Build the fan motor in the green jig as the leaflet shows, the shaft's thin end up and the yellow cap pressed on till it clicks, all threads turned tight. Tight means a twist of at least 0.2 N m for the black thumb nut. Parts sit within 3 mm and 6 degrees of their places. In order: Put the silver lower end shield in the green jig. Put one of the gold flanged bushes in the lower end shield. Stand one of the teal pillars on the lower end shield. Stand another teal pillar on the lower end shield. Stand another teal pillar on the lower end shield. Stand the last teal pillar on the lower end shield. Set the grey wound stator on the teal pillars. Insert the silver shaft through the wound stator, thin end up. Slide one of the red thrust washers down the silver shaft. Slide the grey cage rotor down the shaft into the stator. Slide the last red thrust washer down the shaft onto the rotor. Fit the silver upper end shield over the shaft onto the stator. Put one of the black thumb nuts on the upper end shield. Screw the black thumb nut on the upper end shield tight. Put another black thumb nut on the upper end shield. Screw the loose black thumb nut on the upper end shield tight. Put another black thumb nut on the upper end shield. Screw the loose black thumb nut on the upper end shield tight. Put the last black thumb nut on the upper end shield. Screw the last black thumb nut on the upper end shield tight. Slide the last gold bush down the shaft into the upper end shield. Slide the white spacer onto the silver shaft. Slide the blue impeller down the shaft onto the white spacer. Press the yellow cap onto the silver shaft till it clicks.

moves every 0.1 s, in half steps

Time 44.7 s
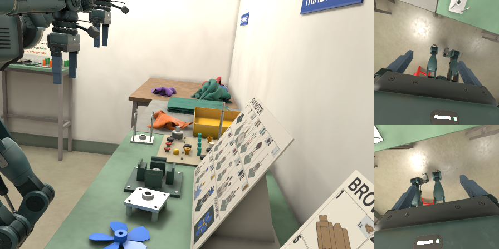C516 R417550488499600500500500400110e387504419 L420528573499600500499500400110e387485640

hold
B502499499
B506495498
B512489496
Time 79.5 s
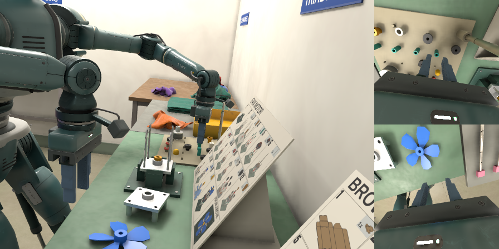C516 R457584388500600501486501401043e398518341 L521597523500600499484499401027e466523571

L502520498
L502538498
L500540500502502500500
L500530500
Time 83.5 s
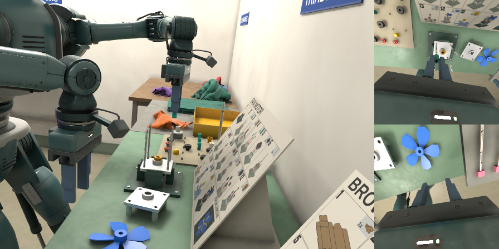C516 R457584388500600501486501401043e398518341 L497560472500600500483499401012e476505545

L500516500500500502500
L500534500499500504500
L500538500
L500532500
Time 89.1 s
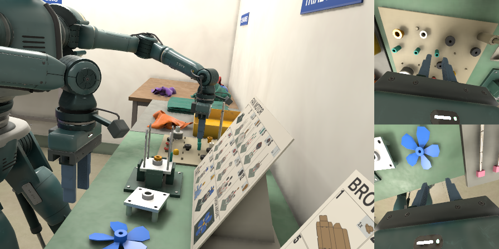C516 R457584388500600501486501401043e398518341 L522598537499600499484499401027e462524578

L500540498
L502528500
L500516500
hold
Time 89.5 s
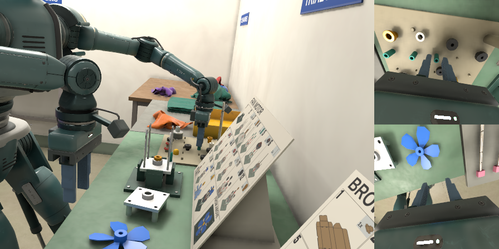C516 R457584388500600501486501401043e398518341 L522604537499600499484499401027e463526577

hold
L500500500500500500473
hold
hold
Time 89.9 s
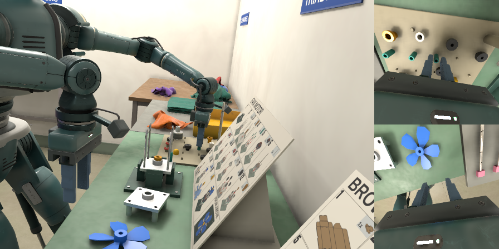C516 R457584388500600501486501401043e398518341 L522605537499600499484499401019e463527577

hold
hold
hold
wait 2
L500478500
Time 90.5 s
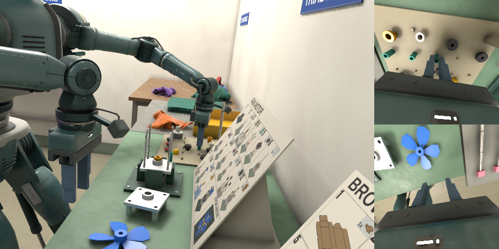C516 R457584388500600501486501401043e398518341 L522605537499600500484499401012e463526577

L498456498
L492434485e494466511
L483426469500500500500
L472422449
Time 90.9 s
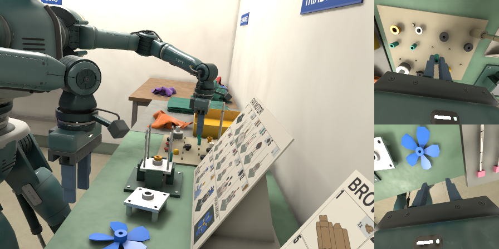C516 R457584388500600501486501401043e398519341 L520590532500600499484499401012e462521578

L464428433
L458436422
L457442418
L455448416
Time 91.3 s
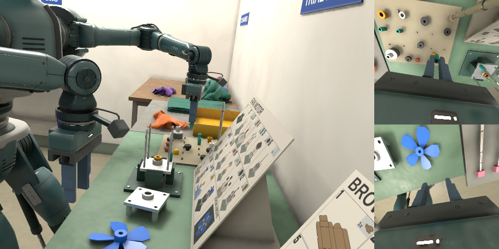C516 R457584388500600501486501401043e398519341 L511577516499600500484500401012e464515576

L456452414
L454454413e523474461
L452456411e524470455
L452460411
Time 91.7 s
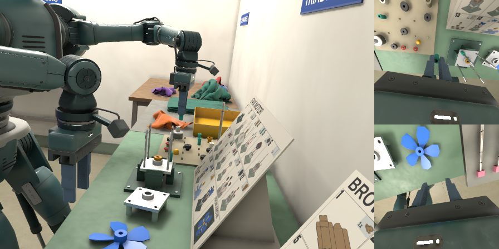C516 R457584388500600501486501401043e398518341 L500567497499600500484500401012e469510567

L452464409
L452464409
L452468409
L452470409
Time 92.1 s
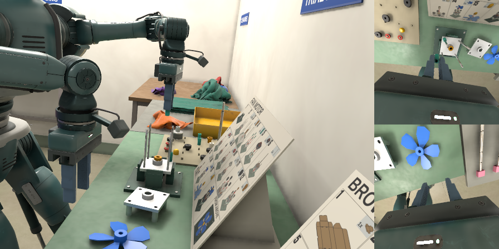C516 R457584388500600501486501401043e398518341 L490560478499600500484500401012e474506554

L452472409
L455480416e510480427
L460486424e505480432
L471496444
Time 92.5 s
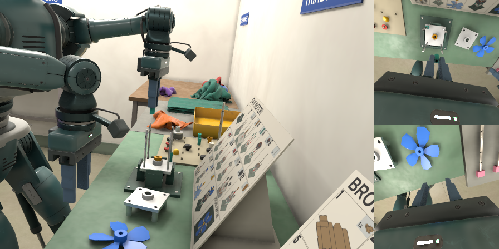C516 R457584388500600501486501401043e398518341 L482556462499600500484500401012e476501538

L482506465
L490518484
L497524495
L500516500
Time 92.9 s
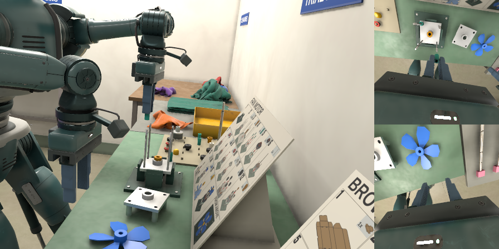C516 R457584388500600501486501401043e398518341 L479559458499600500484500401012e477502533

hold
hold
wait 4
L502518498500500502500
L504534499
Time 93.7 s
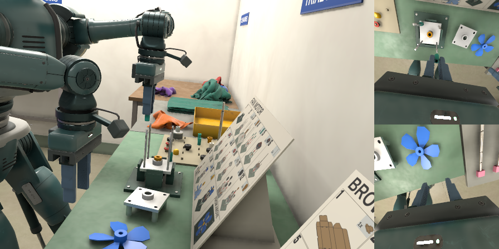C516 R457584388500600501486501401043e398518341 L479561458499600500484500401012e477504533

L502538498
L500532498
L498536500
L500544500
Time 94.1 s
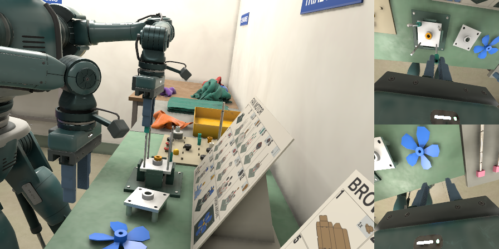C516 R457584388500600501486501401043e398518341 L480569457498600500484499401012e478508533

L502550500
L500550500
L500550500
L500550500
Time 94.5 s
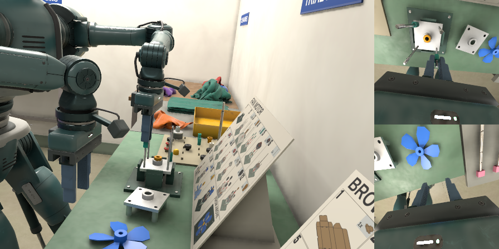C516 R457584388500600501486501401043e398518341 L480579457498600500483499401012e478513532

L500550500
L500546500
L500540500
L500530500
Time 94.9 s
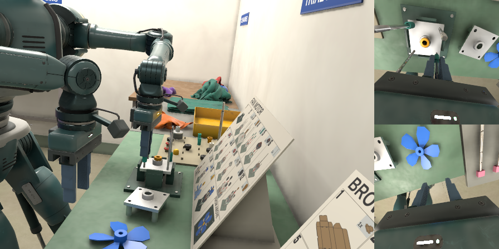C516 R457584388500600501486501401043e398518341 L480589457498600500484499401012e478519531

L498518498
L500506500
hold
hold
hold
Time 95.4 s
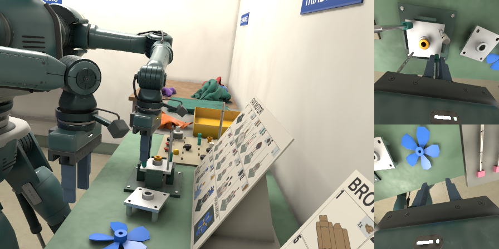C516 R457584388500600501486501401043e398518341 L480591457498600500484499401012e478520531

L500500500500500500510
L500500500500500500509
hold
hold
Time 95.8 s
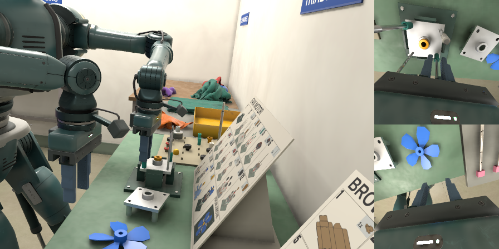C516 R457584388500600501486501401043e398518341 L480591457498600500484499401021e478520531

L500496500
L500478500
L500456498
L500434498
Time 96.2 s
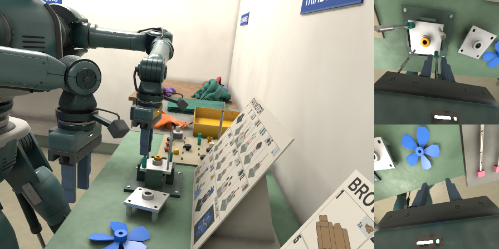C516 R457584388500600501486501401043e398518341 L480587457498600500484499401021e478517532

L500422500
L500424500
L502436502
L506458511e496470510
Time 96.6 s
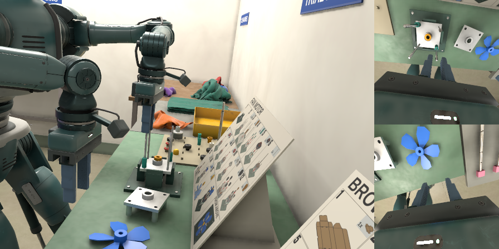C516 R457584388500600501486501401043e398518341 L480570458498600499484499401021e478510533

L512474524500498500506e496478524
L522486550
L534490575500496500500
L542496590500496500500
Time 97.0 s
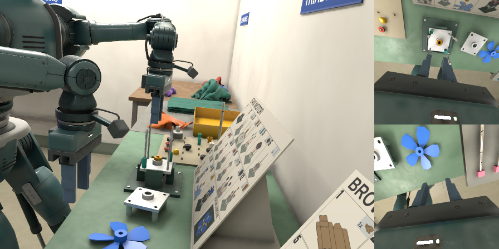C516 R457584388500600501486501401043e398518341 L485567470498600499486499401027e477507542

L543500596500496500500
L544504599500494500500
L545508597
L545510597500496500500
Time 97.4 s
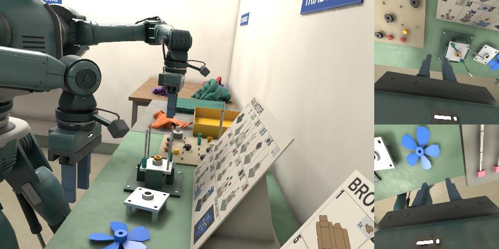C516 R457584388500600501486501401043e398518341 L494568488498600499489499401027e472509560

L545512597502494500500
L544514599502494500500e468504560
L543516596
L543516596500496498500
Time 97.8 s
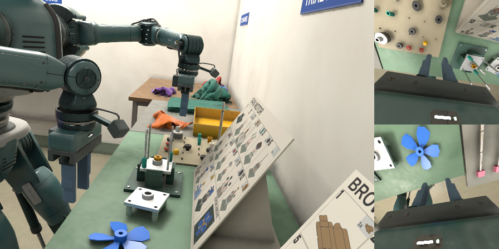C516 R457584388500600501486501401043e398518341 L505571511498600499492499400027e465511573

L543520594500494498500
L543526594500494500500
L543530594502496500500
L541534592502496500500
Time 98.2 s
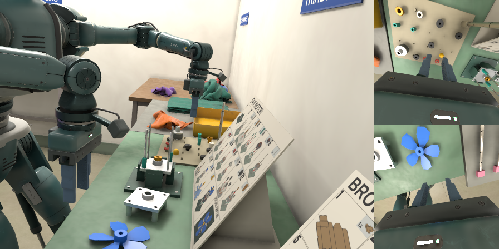C516 R457584388500600501486501401043e398518341 L514577531499600499496499400027e459514581

L540538590500496498500
L539548585500496498500
L536558577500494498500e497516506
L525564555
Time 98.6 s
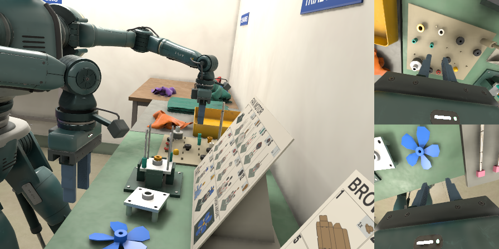C516 R457584388500600501486501401043e398518341 L522588548499600498500498400027e457518584

L515560531500498500500
L508550513502498500500
L504534503
L500516500
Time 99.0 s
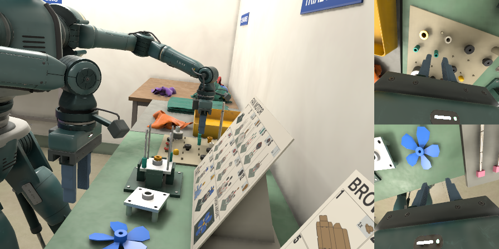C516 R457584388500600501486501401043e398518341 L523597551499600499501499400027e458522583

hold
hold
hold
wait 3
L500518500
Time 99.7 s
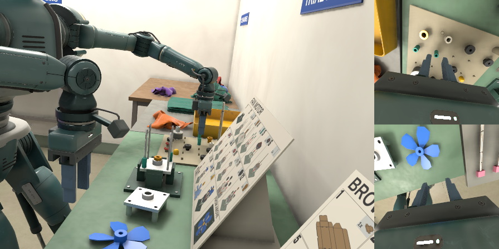C516 R457584388500600501486501401043e398518341 L523597551499600499501499400027e458522583

L500534500
L500538500
L500530500498500498500
L500516500
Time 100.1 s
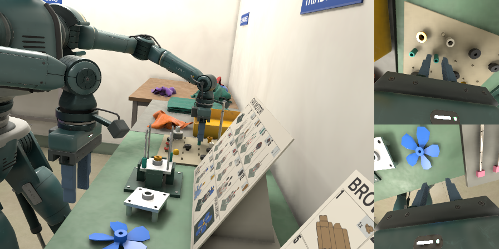C516 R457584388500600501486501401043e398518341 L523605551500600499501499400027e458525582

L498506500500500500500
hold
L500500500500500500473
hold
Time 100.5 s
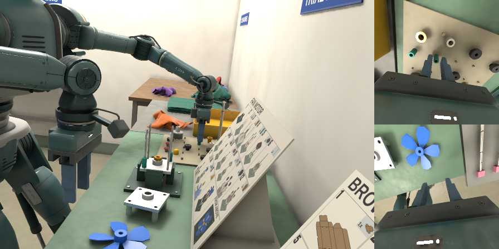C516 R457584388500600501486501401043e398518341 L523605551500600499501499400021e458525582

hold
hold
hold
hold
L500478500
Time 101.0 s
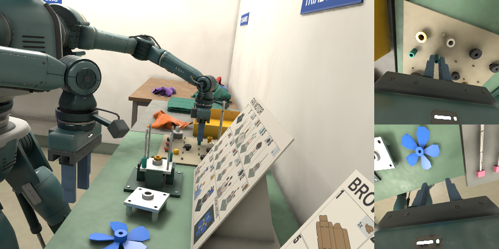C516 R457584388500600501486501401043e398518341 L523605551500600499501499400012e458525582

L498456498
L495438483
L491430466
L487428445
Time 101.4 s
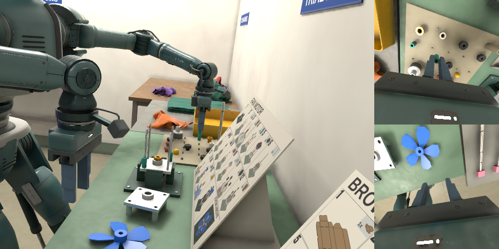C516 R457584388500600501486501401043e398518341 L522591546500600499501499400012e457521584

L479432430
L475440419e515472482
L476444413e520468475
L475450409e526476468
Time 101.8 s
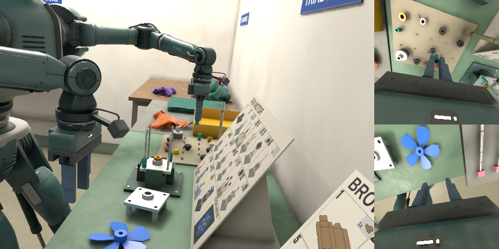C516 R457584388500600501486501401043e398518341 L516578529500600499501499400012e460515580

L475454409e529482462
L475458407e529484458
L473460404e530480452
L473464404
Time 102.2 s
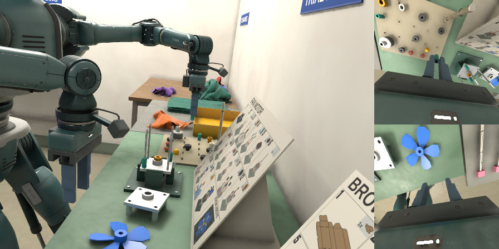C516 R457584388500600501486501401043e398518341 L511569509500600499501499400012e466511572

L473464404
L473466404
L474468402500500500500
L472470402
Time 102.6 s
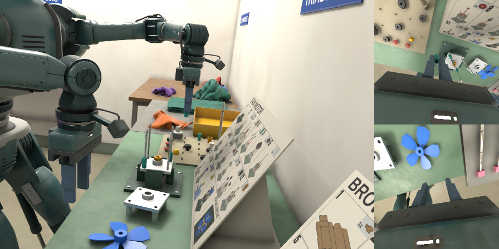C516 R457584388500600501486501401043e398518341 L505562488500600500501500400012e472507559

L472472402
L472476402e518480418
L474478402e511478419
L476482411
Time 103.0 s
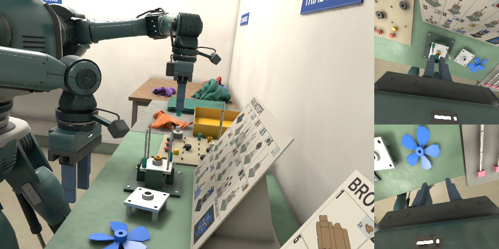C516 R457584388500600501486501401043e398518341 L499557467500600500501500400012e476503541

L478490423
L485500445
L490508464
L495516483
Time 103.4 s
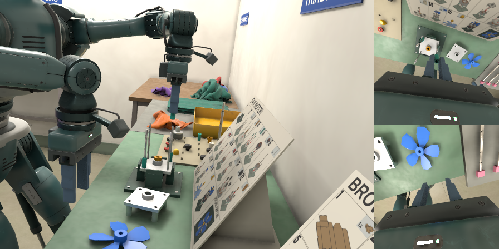C516 R457584388500600501486501401043e398518341 L496557457500600500501500400012e477502530

L499522496
hold
hold
L500500500
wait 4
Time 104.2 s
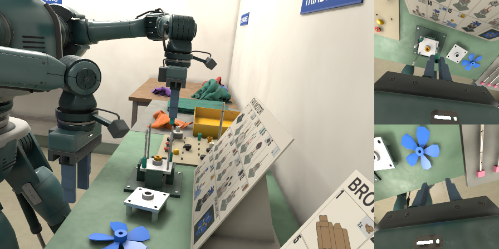C516 R457584388500600501486501401043e398518341 L496560456500600499501500400012e477504530

L500518500500500502500
L502534500
L502538502
L500532500
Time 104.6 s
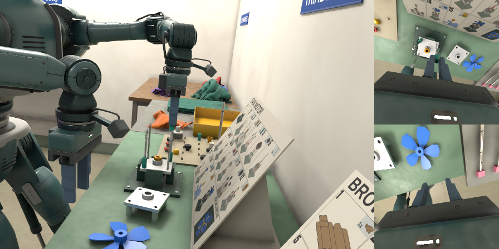C516 R457584388500600501486501401043e398518341 L496564456499600499501499400012e478507530

L500536500
L500544500
L500550500
L500550500
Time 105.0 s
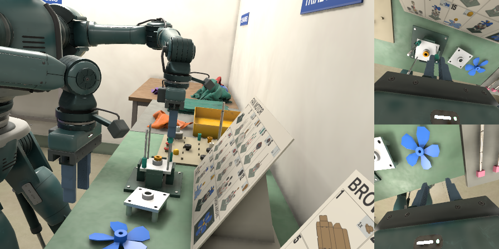C516 R457584388500600501486501401043e398518341 L496574457499600499501499400012e478511530

L500548500
L500548500
L500550500
L500548500
